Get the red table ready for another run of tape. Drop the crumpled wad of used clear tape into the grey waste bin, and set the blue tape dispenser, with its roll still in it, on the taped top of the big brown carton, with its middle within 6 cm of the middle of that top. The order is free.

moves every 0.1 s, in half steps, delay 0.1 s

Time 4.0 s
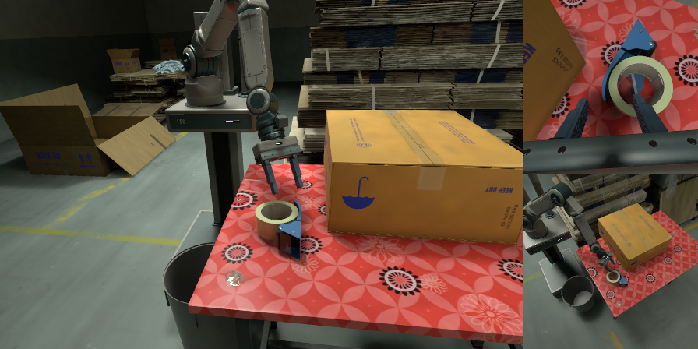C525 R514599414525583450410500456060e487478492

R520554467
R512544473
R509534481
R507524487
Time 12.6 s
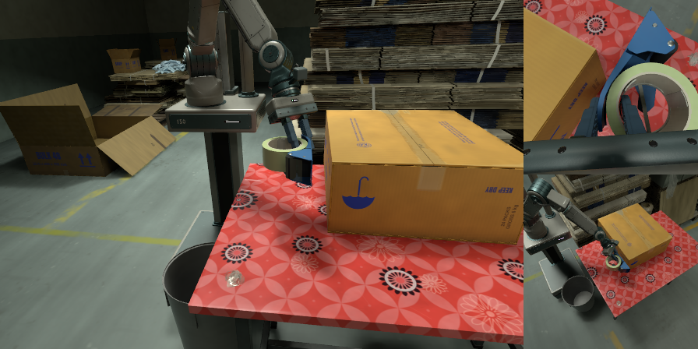C525 R525565417526584452412501453027e465459498

R574418551498494500500
R580430553
R588438554498496500500
R594450556500496500500
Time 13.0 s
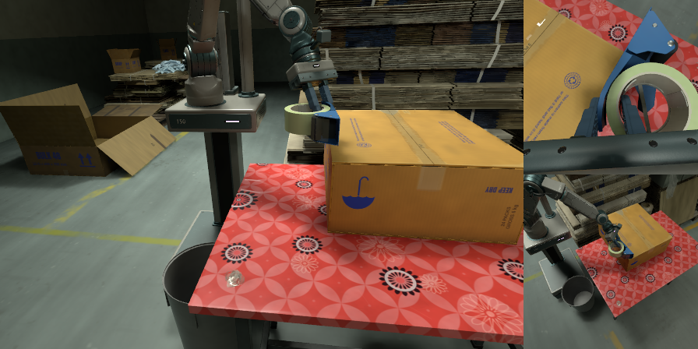C525 R540549428527584453413500451027e469454506

R598458554500496500500
R600468554500496500500
R604478555498496500500
R606488553498496500500
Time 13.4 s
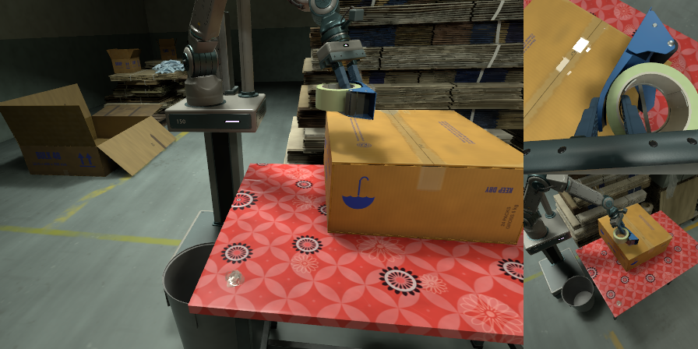C525 R561541439528584454414501448027e478456509

R606494551498496500500e567528516
R606504551498496500500
R606514551498494500500
R603530547
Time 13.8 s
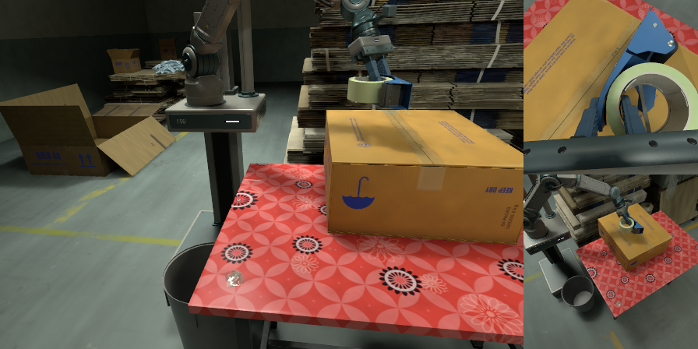C525 R583541450529584454416500446027e492464511

R595544542
R580562535498498498500
R560572526
R531566514500498500500
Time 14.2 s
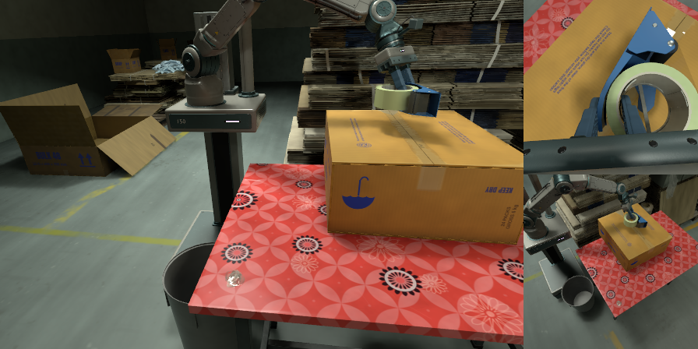C525 R602552458531584455417500444027e506477512

R510550505
R500534500
R498528500498500500500
R500514500
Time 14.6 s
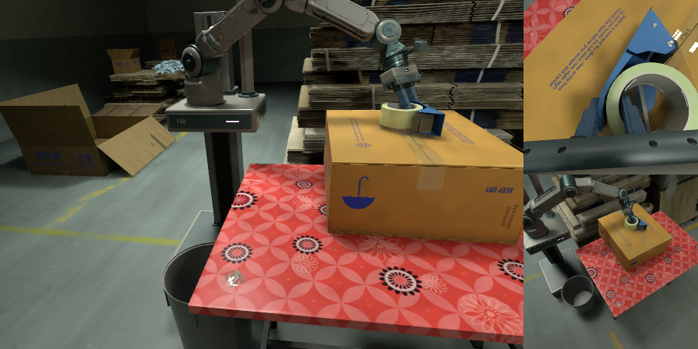C525 R605563459531584456417501444027e509482511

hold
hold
hold
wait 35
R498504498500500500533
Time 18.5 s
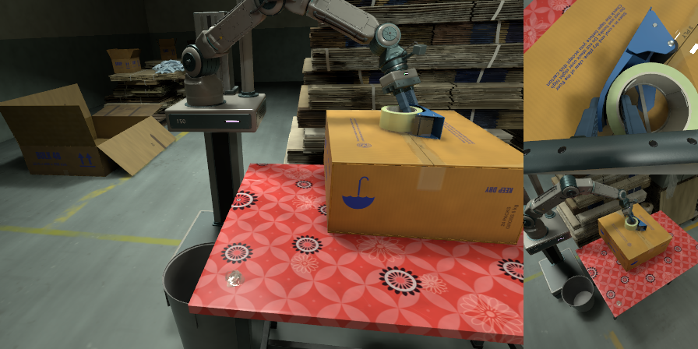C525 R605563459531584455417500444027e509482512

hold
hold
hold
hold
hold
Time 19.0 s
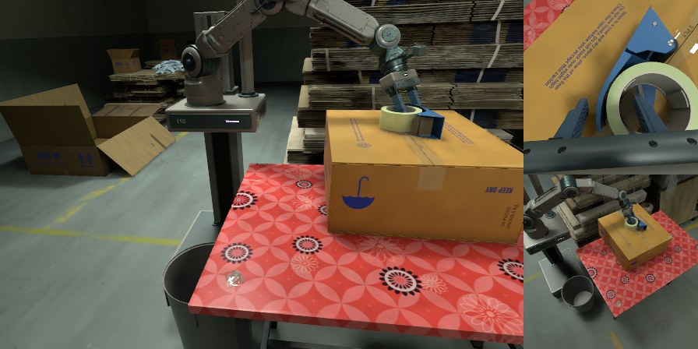C525 R605564459531584455417500444060e509482512

R493482511
R483460521
R472434532e470440528
R460422535
R437426522500502500500
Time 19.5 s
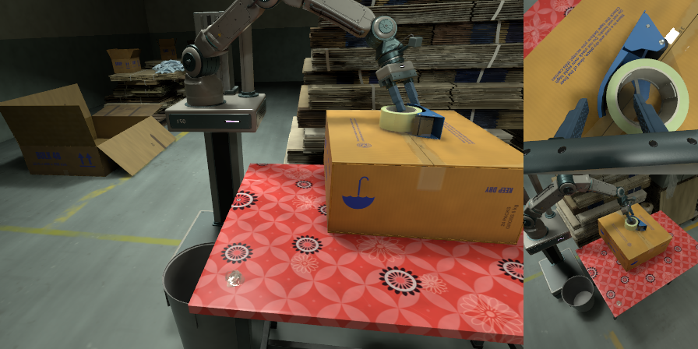C525 R601555464531584455417500444060e504471516

R416438504
R400458481500504500500
R398476467
R397490455500504500500
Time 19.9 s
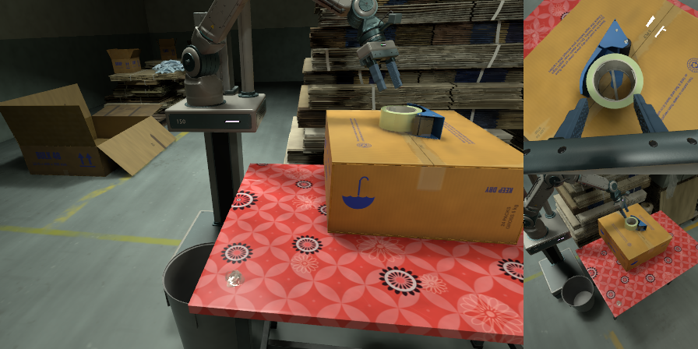C525 R583543464531583454416500445060e489457518

R396498449500504500500
R398504447500506500500
R402510444500506500503
R404514442
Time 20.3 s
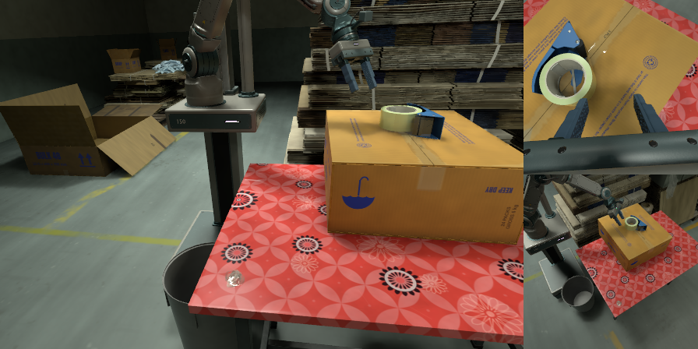C525 R562543453529583453415501448060e477451517

R406518440500504500500
R408520438500506500500
R410524438498506500504
R410528436e473502480
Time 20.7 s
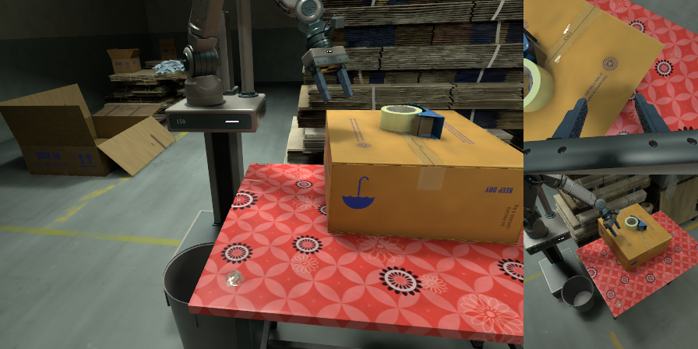C525 R543547441528583452413501451064e468450513

R411530434500504500500
R413532434500506500500
R415534433500506500500
R415536433498504500500
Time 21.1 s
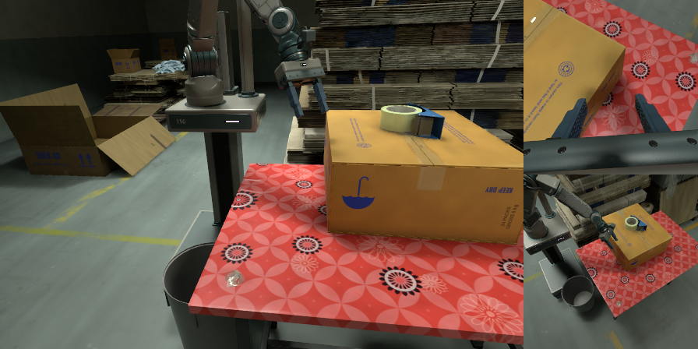C525 R525554427526583451411500454064e462452507

R417538431498504500504
R421540429500506500500
R423542429500506500500
R425546431
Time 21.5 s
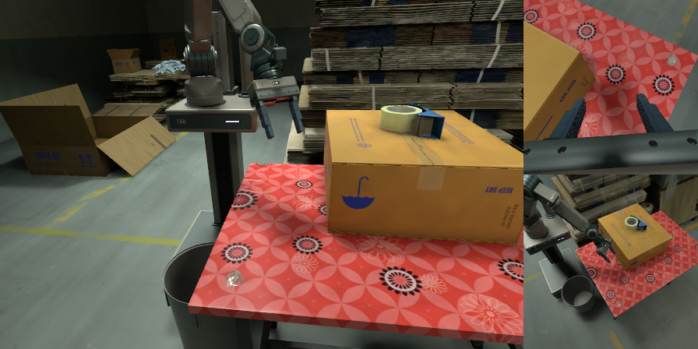C525 R508562413524583449410500457068e454458496

R427548431498504498500
R429550429498506498500
R433552426
R437556426500504500500
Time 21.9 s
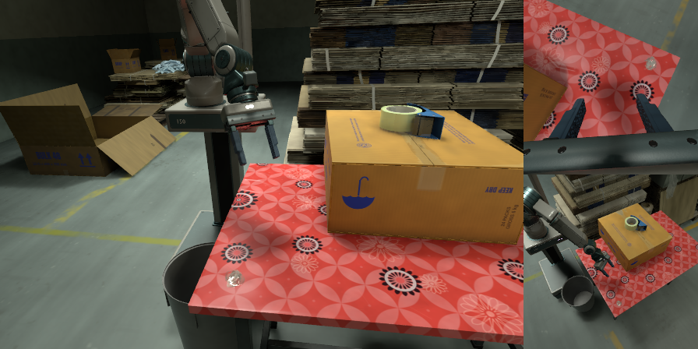C525 R493572398523582448408500460068e445468485

R439560426500506500500
R447566425
R455570427498504500500
R467572430
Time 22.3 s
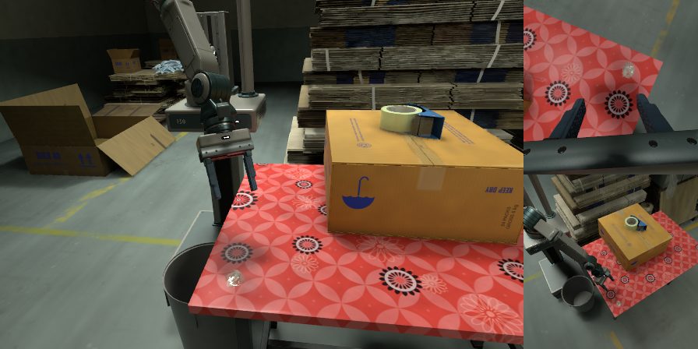C525 R481585382522582447407500462068e437485474

R482570437e493590460
R495558452
R504542470
R507520486
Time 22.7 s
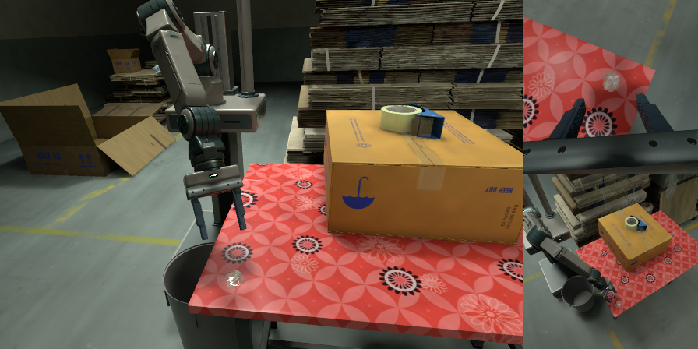C525 R477598370521582447407500463068e436501467

hold
hold
hold
hold
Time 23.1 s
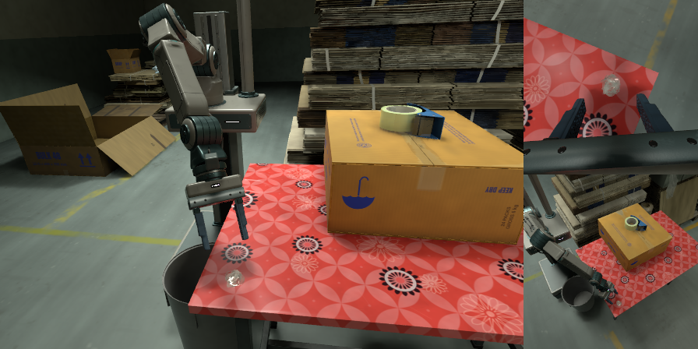C525 R478600369521582447407500463068e436502467

R503510490
R507524482
R512542471
R512548465500500498500
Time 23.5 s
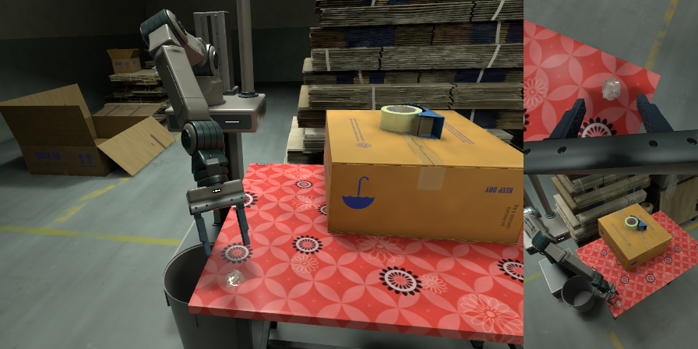C525 R479604366521582447407500463068e437509465

R512546469
R508536475
R509526481
R507522486
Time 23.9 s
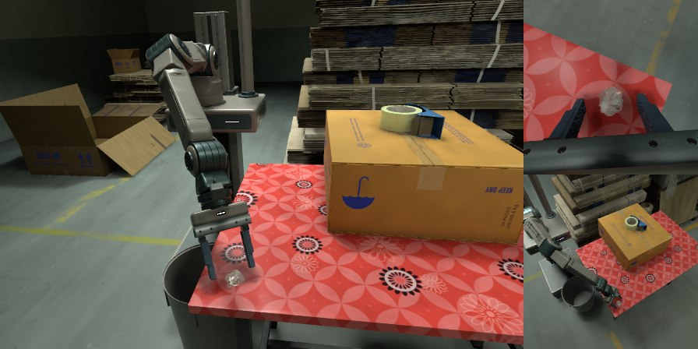C525 R481612360521582447407500463068e439522463

hold
R500504498
hold
R500500500500500500460
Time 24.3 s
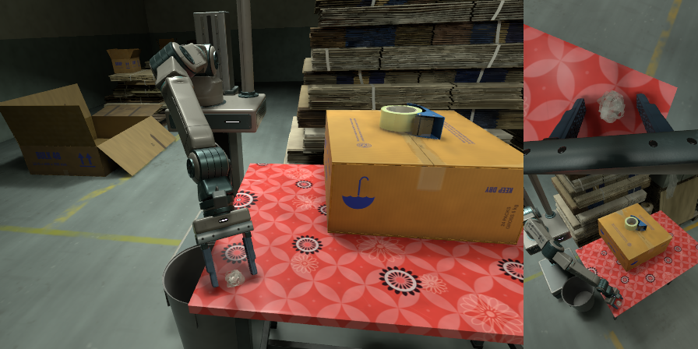C525 R482614359522582446407500463068e440525463

R500500500500500500460
R500500500500500500460
R498500500500500500490
R500500500500500500490
R500500500500500500490
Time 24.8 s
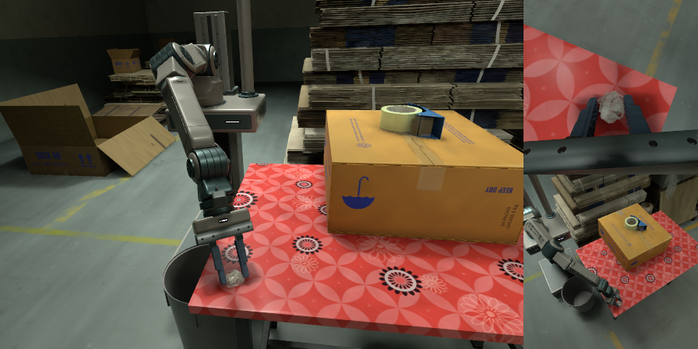C525 R482614359521582446407500463034e440525463

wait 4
R500478500
R498454502
R485428515
R470422534
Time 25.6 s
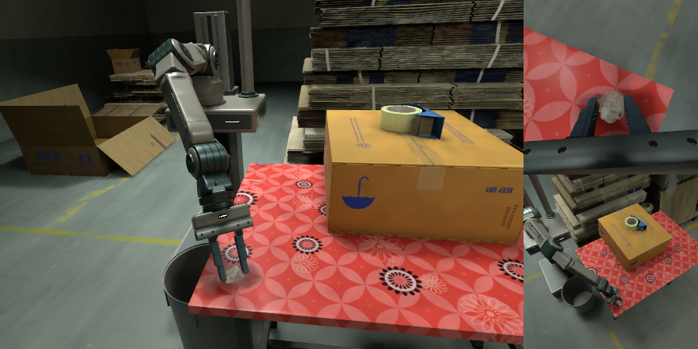C525 R482608360521582446407500463034e438517463

R454430557502496502500
R441452576504494502500e448394534
R436480586504494502500e450410535
R436502592504494502500e454428535
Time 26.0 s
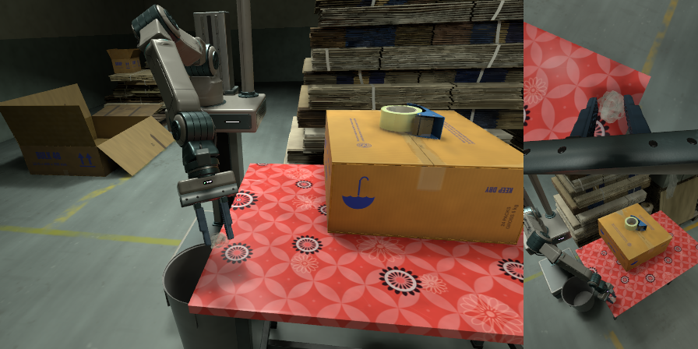C525 R471596372522582448408500461034e428495470

R440524594504492502500e462446531
R446536592504492500500
R450548592504492502500
R454556587504494502500
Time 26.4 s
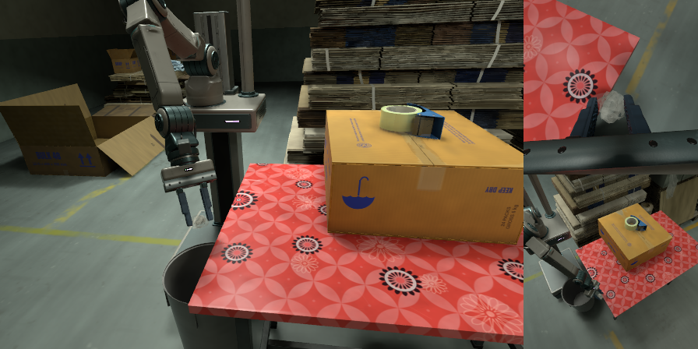C525 R460601391524584451410500457034e423486475

R460564585502492502500
R463572581502492502500
R467578578504492502500e523522484
R471580576504494502500e517534481
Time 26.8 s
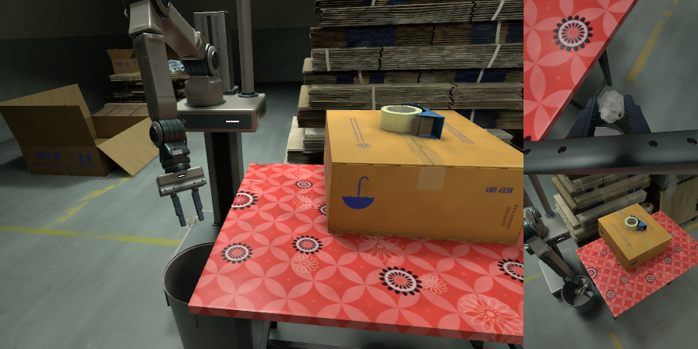C525 R451614409526585454413500451034e428487473

R475582574504494502500e517542479
R477586574502492504500e518554475
R481588571502492504500e516564473
R480590567502492502500e512572473
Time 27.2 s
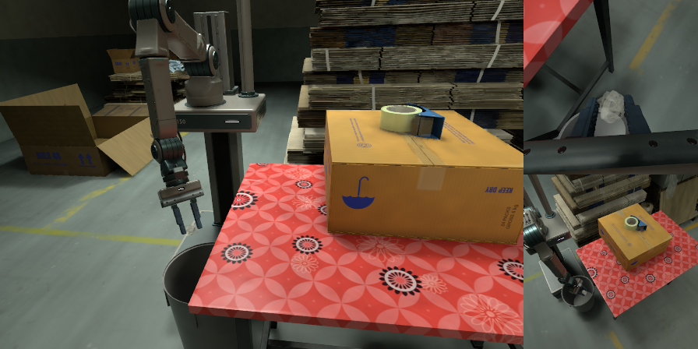C525 R446632424527586457415500447034e431498469

R484592567504492502500e510580475
R486594565504492502500e509580479
R490594565502494502500e509586481
R490594563502494502500e507590486
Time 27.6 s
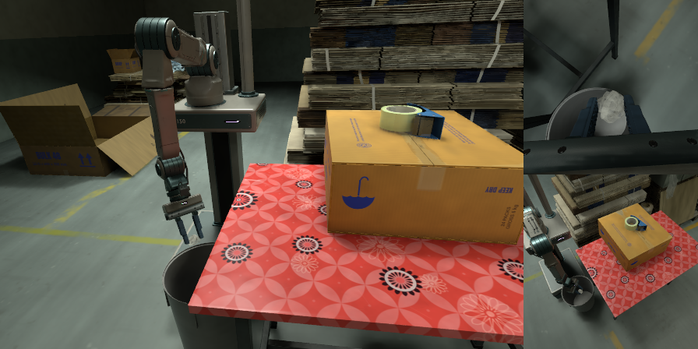C525 R443651437528587460418500442034e433515464

R492594563502492504500e507594491
R494596561502492504500
R496594562502494502500
R496592560502494502500
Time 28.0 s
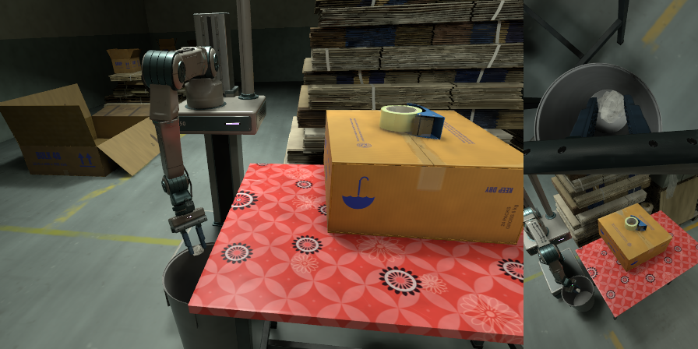C525 R442671450528589463421500438034e434535463

R496592560502496502500
R498584556502496502500
R499564544
R500542532
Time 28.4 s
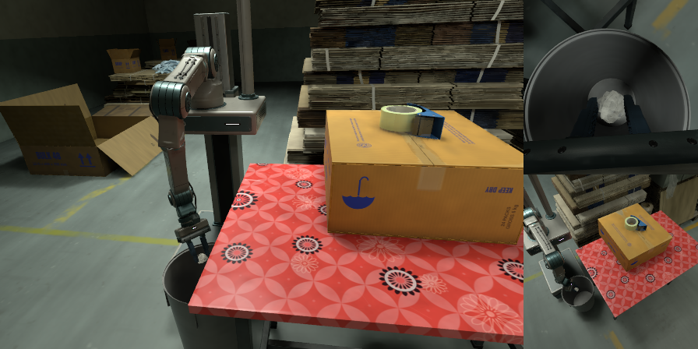C525 R441689462529589466423500436034e435553465

R501520516
R500508506
hold
hold
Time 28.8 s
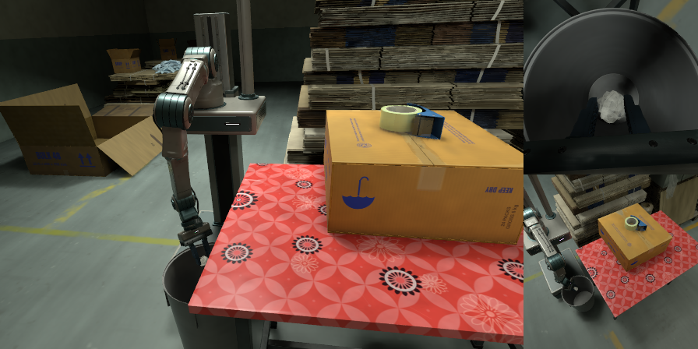C525 R441693465529589465423500436034e435556466

R500498500500500500536
hold
hold
hold
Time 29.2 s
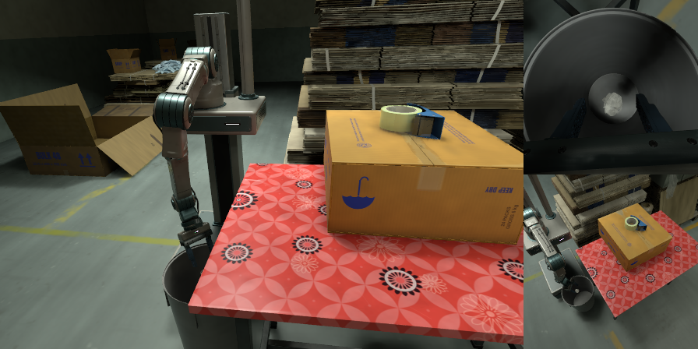C525 R441693465529589465423500436070e435556466

R500496500500500500505
R500480500
R498456504500500500510
R499430512
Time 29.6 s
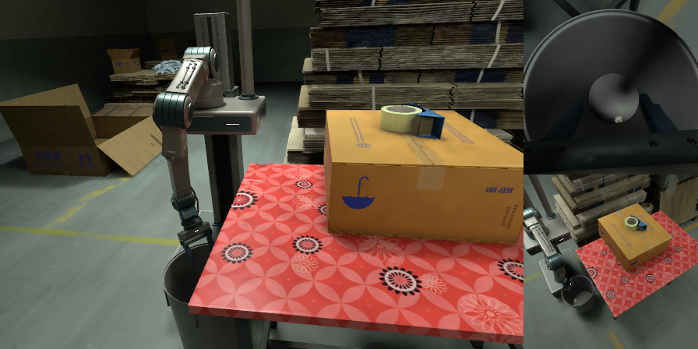C525 R441690465529589465423500436085e435552465

R499410520500500500505
R502404526
R502408528
R502426524
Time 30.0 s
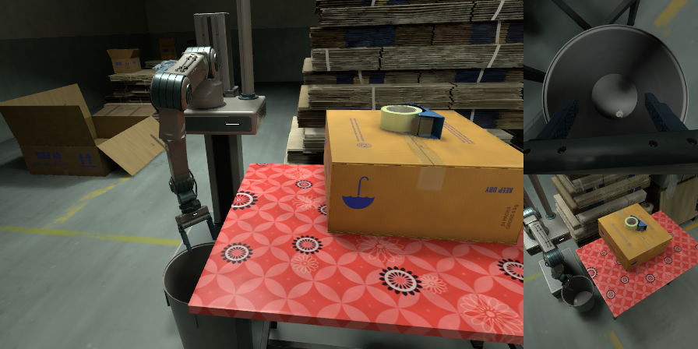C525 R441672470528589465423499436090e437535463

R499448516
R501474508
hold
hold
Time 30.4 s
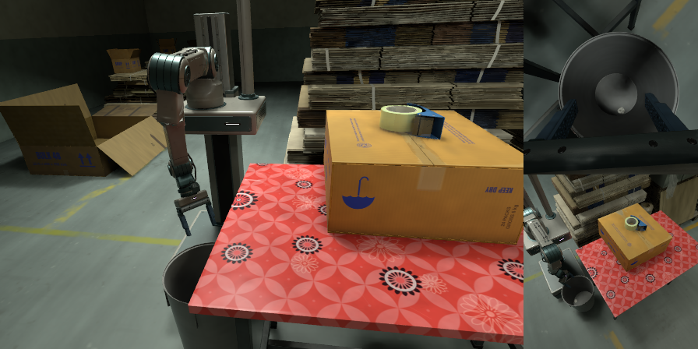C525 R441663473529589465423500436090e437529463

hold
hold
hold
hold
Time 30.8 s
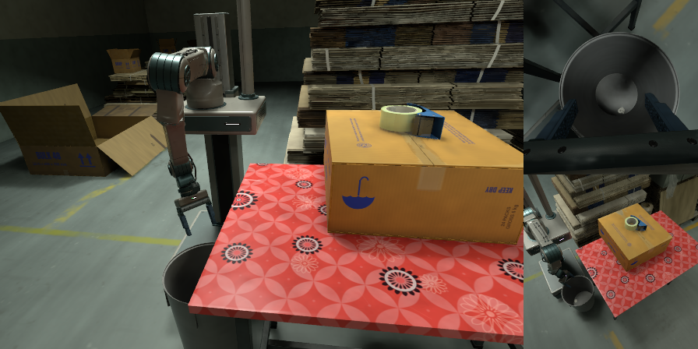C525 R441663472529589465423500436090e437529463

hold
hold
hold
hold
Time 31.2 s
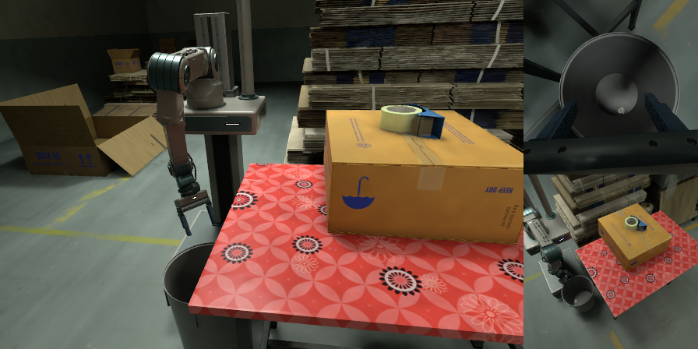C525 R441663472529589465423500436090e437529463

hold
hold
hold
hold
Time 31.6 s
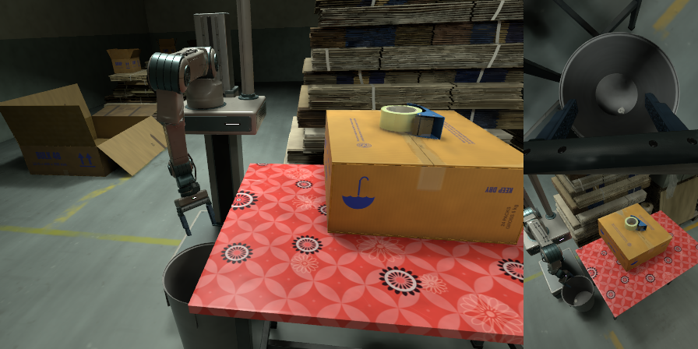C525 R441663472529589465423500436090e437529463

done
